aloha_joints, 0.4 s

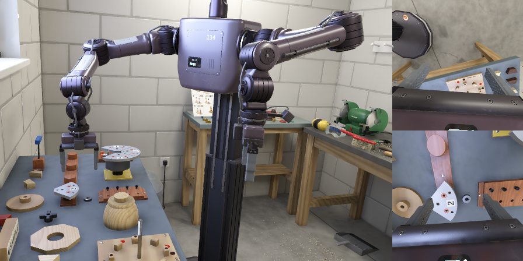R joints 75 39 -100 78 -69 -7 74, 516 -228 109, -1 0 -100, -81 58 1, 96. L joints 120 68 -133 105 -73 6 66, 439 380 253, 0 0 -100, 84 54 1, 110. Torso joints 914. Base. Camera 1192 745 552, -79 -56 -25, -59 80 7
[2.100, 1.195, -2.314, 1.834, -1.282, 0.110, 1.157, 1.00, 1.311, 0.679, -1.739, 1.361, -1.204, -0.127, 1.295, 0.88, 0.914, 0.000, 0.000, 0.000]

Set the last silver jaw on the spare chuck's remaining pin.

[2.101, 1.198, -2.315, 1.838, -1.282, 0.107, 1.158, 1.00, 1.272, 0.470, -1.768, 0.972, -1.143, -0.041, 1.148, 0.88, 0.914, 0.000, 0.000, 0.000]
